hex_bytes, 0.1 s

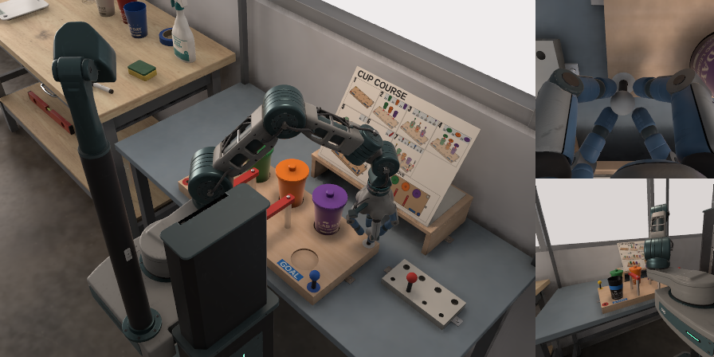R 282 1173 1061, 0 100 0, 4 0 100, 33, tips 0 -26 156, 26 0 157, 0 26 157, -25 0 157. Base. Camera 1226, 0 68 74, 100 0 0

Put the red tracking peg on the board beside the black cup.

800800800800800800C138008008007F680080C8007F580C800800800800800800
